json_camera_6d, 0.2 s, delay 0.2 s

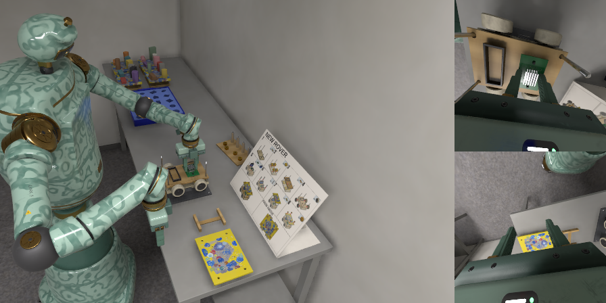R -205 238 981, -5 80 60, -38 -57 73, 62. L -153 66 1400, -6 80 59, 92 -20 35, 34. Base. Camera 1008, 6 -80 -59
{"right": {"position": [-0.205, 0.238, 0.981], "rotation": [-0.922, 0.191, -0.336, -0.383, -0.568, 0.728], "gripper": 0.062}, "left": {"position": [-0.153, 0.066, 1.400], "rotation": [-0.399, -0.564, 0.723, 0.915, -0.196, 0.352], "gripper": 0.034}, "base": [0.000, 0.000, 0.000]}

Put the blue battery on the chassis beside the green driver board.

{"right": {"position": [-0.205, 0.238, 0.981], "rotation": [-0.922, 0.191, -0.336, -0.383, -0.568, 0.728], "gripper": 0.062}, "left": {"position": [-0.149, 0.020, 1.370], "rotation": [-0.403, -0.558, 0.725, 0.914, -0.199, 0.355], "gripper": 0.034}, "base": [0.000, 0.000, 0.000]}
